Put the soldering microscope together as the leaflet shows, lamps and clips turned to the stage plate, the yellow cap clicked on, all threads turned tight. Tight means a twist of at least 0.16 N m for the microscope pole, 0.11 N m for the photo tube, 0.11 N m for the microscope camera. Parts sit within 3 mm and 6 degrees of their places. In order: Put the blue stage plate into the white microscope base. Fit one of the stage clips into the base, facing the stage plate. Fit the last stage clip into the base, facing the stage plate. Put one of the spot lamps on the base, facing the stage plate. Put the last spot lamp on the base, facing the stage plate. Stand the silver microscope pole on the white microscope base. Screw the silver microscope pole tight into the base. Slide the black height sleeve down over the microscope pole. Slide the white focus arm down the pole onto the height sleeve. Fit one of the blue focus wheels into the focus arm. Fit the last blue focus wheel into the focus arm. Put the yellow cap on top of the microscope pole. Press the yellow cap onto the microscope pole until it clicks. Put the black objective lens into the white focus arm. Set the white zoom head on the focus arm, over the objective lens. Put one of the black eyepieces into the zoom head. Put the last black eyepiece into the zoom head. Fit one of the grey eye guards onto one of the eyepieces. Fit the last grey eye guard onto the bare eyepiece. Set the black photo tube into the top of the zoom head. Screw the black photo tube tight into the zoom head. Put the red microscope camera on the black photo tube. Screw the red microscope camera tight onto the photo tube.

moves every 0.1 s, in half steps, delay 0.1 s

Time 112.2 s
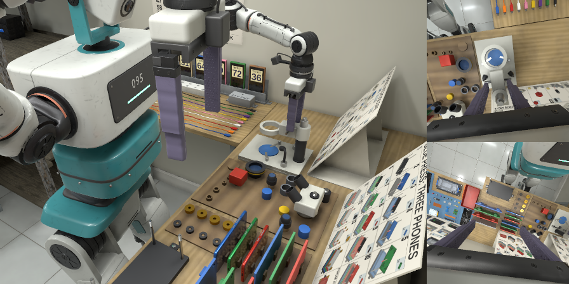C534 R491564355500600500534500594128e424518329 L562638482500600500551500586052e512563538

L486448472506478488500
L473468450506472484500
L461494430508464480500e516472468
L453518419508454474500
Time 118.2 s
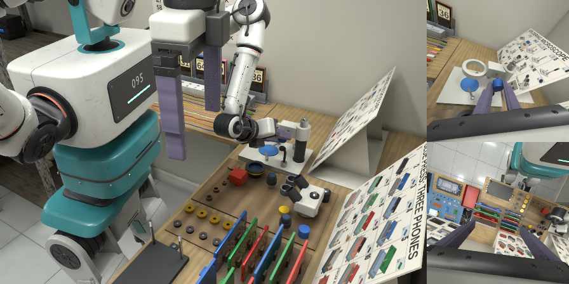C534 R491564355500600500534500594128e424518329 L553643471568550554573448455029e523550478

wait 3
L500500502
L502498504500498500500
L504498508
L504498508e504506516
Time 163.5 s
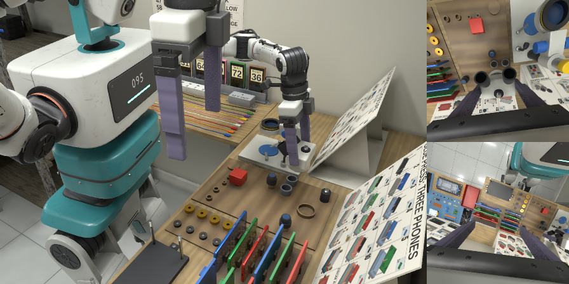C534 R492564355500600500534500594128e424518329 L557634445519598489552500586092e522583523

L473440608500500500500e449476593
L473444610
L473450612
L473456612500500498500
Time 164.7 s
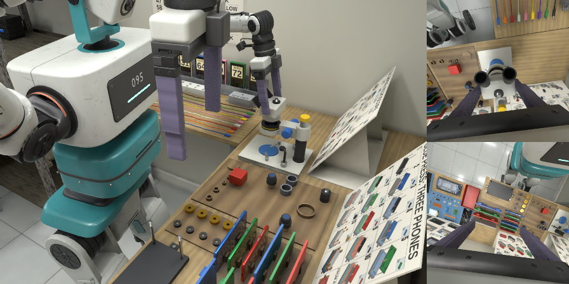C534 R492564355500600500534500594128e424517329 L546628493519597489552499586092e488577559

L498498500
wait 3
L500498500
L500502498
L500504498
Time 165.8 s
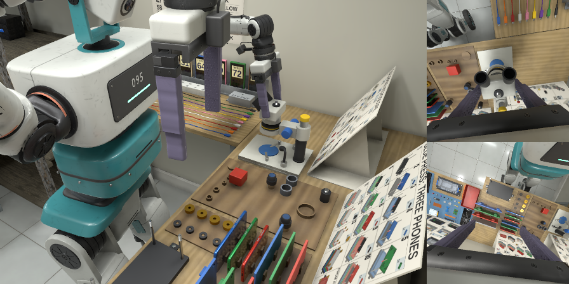C534 R492564355500600500534500594128e424517329 L546630492519597489552500586092e488577559

L500502500
L500502500
L498504500
L498506500
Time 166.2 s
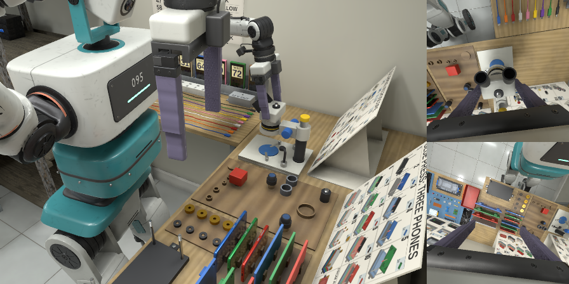C534 R492564355500600500534500594128e424517329 L546632492519597489552499586092e488578559

L498504500
hold
hold
L500502500500500500514
hold
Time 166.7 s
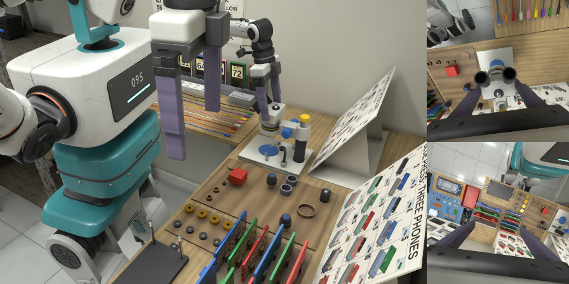C534 R491564355500600500534500594128e424517329 L546633492520597489552499586092e488578559

hold
hold
L498492502
L494476504
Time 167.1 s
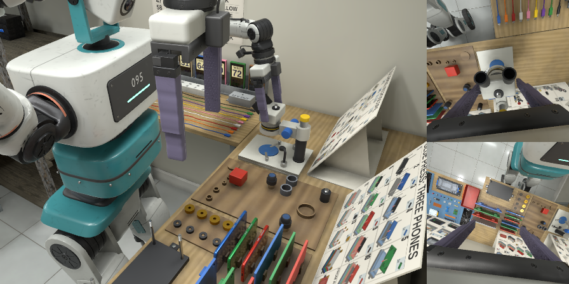C534 R491564355500600500534500594128e424517329 L546633492520597489552499586106e488578559

L490454504
L486436506
L486436492
L488450468
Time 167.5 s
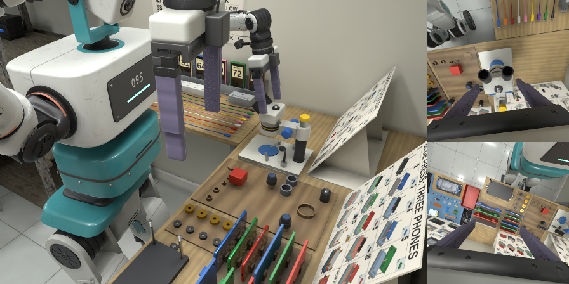C534 R491564355500600500534500594128e424517329 L543622493520597489551499586106e488576559

L491472436498500500500
Re500502500 L495494404e573500449
L499518386e585502433
L499538382
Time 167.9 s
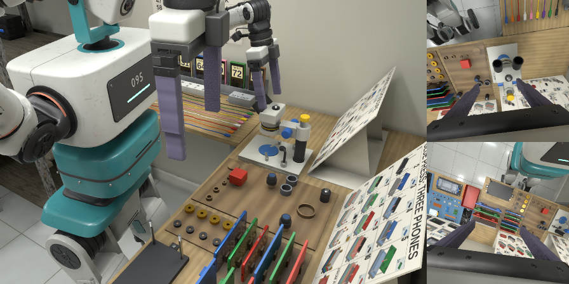C534 R491564355500600500534500594128e424518329 L542618477520597488552500586106e503577549

L499558388
L501576398498500498500
L501592418
L499604440
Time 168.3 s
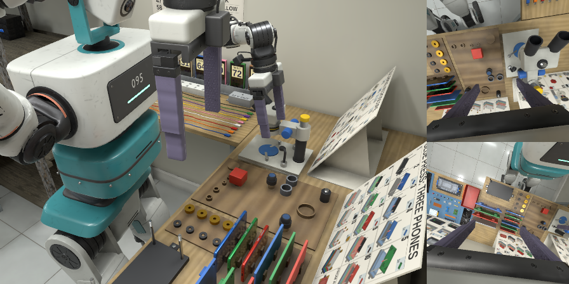C534 R491564355500600500534500594128e424518329 L542631454521597489551499586106e517583533

L500602462
L500590482496502498500e498530494
L500568494e494520502
L502546500
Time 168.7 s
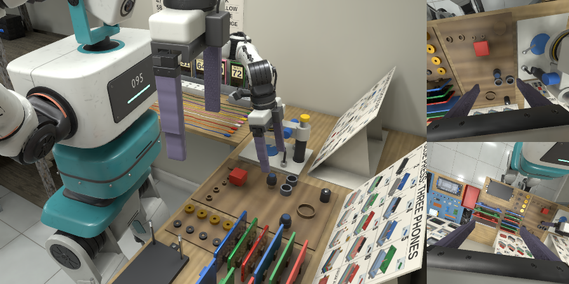C534 R491564355500600500534500594128e424518329 L541652447521597487552500585106e518590530

L502526502
L500512502
hold
hold
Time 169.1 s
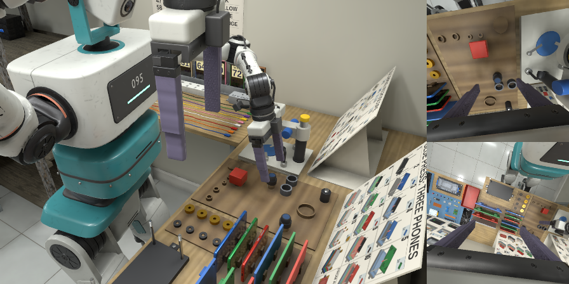C534 R491564355500600500534500594128e424518329 L542657447521597487552500585106e517592530

hold
hold
L500512502502500500460
L500526502502498500460
L500538500500498500460
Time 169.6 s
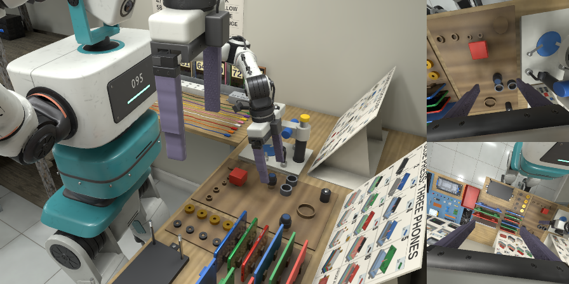C534 R491564355500600500534500594128e424518329 L541659447521597488552500586106e517593530

L500542500
L500538500
L500528500500502500460
L500514498500502500474
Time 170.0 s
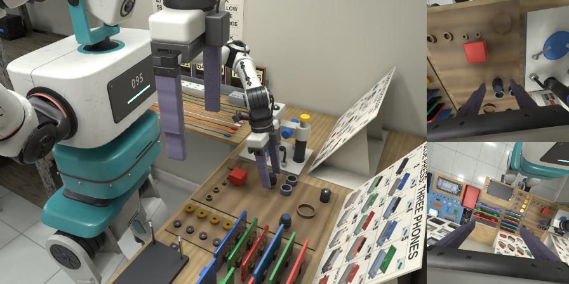C534 R491564355500600500534500594128e424518329 L541667447521597487552500586066e516596529

hold
hold
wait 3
L500500502500500500475
hold
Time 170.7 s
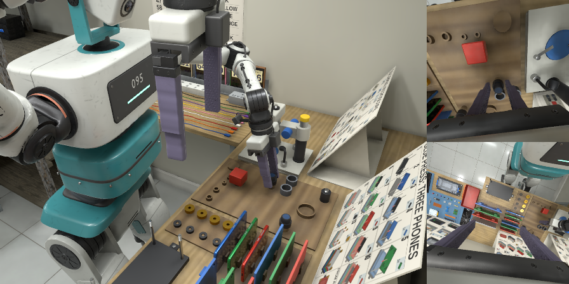C534 R491564355500600500534500594128e424518329 L541668447521597487552500585044e516596529

hold
hold
hold
hold
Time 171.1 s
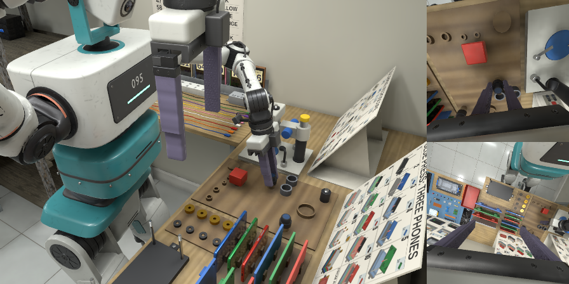C534 R491564355500600500534500594128e424518329 L541668447521597487552500585031e516596530

L500492500
L500478500500502500500
L506456506500512496500
L512438518500524492500
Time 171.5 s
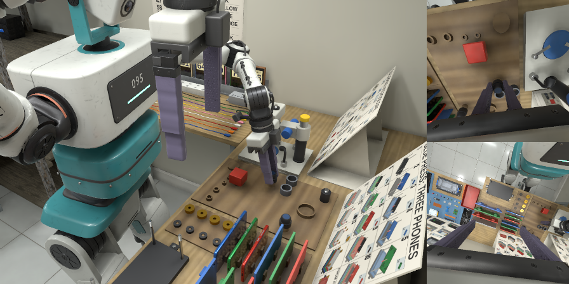C534 R491564355500600500534500594128e424518329 L542663447522597487555499583031e516594531

L520420532500538488500
L525408544500550484500
L525402552502558480500
L523400558502562476500
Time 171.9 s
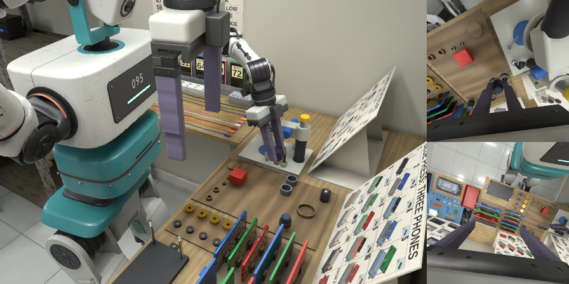C534 R491564355500600500534500594128e424518329 L547644456527594478580491559031e508585543

L519402562504564472500
L513404566506566468500
L503408570508568466500
L493412576510566464500
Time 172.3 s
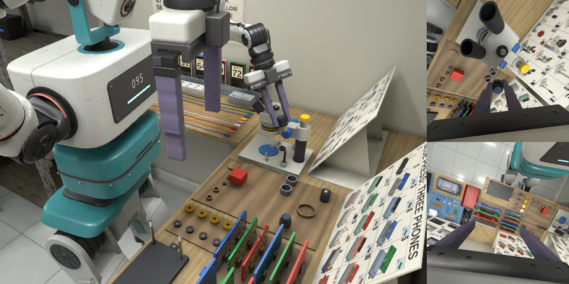C534 R491564355500600500534500594128e424518329 L549623471534588466594469515031e490578558

L477420578510564462500
L459432580510562460500e363490546
L441452579512560460500
L423478573512556462500
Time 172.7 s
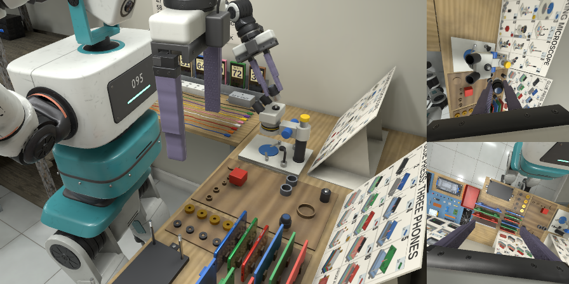C534 R491564355500600500534500594128e424518329 L541608488541579454577444471031e461575568

L419504557512548464500
L424524537510538468500e362540482
L444536519508530476500e400542479
L470540502506522484500
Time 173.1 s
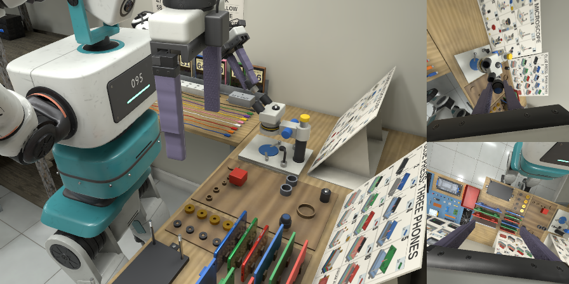C534 R491564355500600500534500594128e424518329 L525612496545572447550431448031e431582565

L494536494506514490500
L508526492
L510516494
L506508498
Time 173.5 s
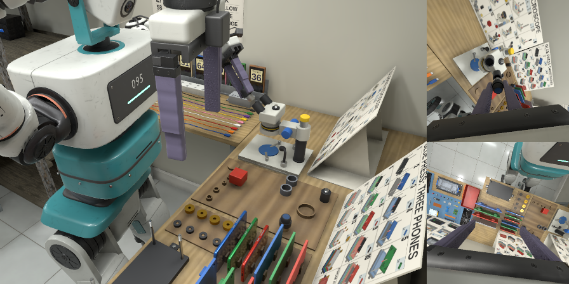C534 R491564355500600500534500594128e424518329 L525618495544571446543430443031e430583565

hold
hold
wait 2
L502500500
L504504498
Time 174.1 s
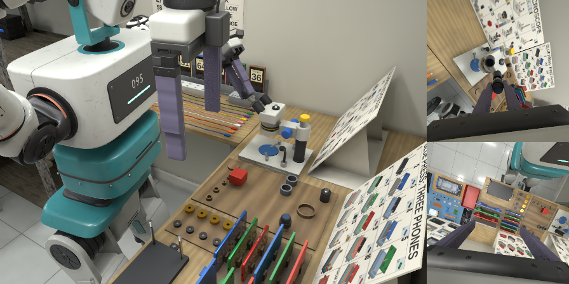C534 R491564355500600500534500594128e424518329 L526618495544571446544430443031e430583565

L506506496500500498500
L506504498
L504504498
L504504498
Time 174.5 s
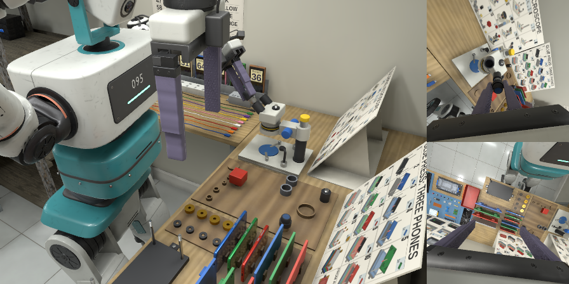C534 R491564355500600500534500594128e424518329 L527619494545571446543430443031e431583565

L504504498
L504504498
L504504498
L506506498
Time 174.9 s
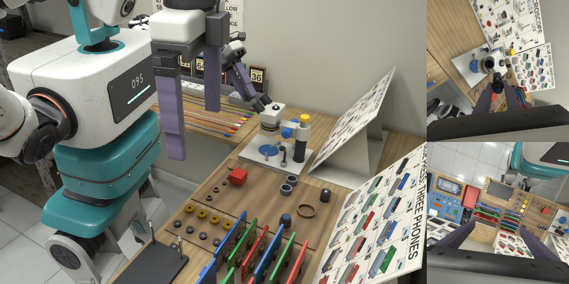C534 R491564355500600500534500594128e424518329 L528620494545571446543430443031e432582566

L506508496
L506508496
L508508496
L508508496
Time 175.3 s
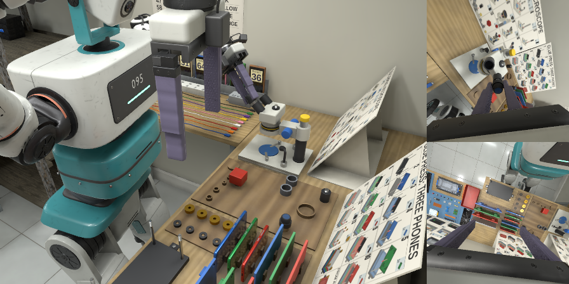C534 R491564355500600500534500594128e424518329 L529622493545571446543430443031e434582566

L506506496
L504504498
hold
hold
hold
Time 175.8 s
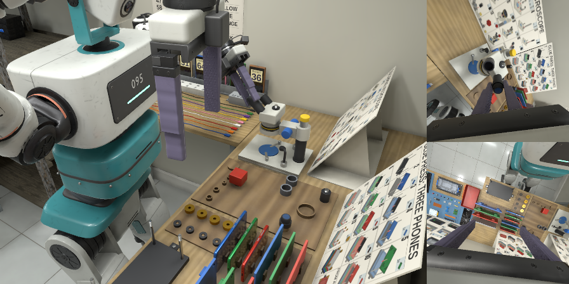C534 R491564355500600500534500594128e424518329 L530623492545571446543430443031e435581566

L502500500500498500512
hold
L500500500500500500500
hold
hold
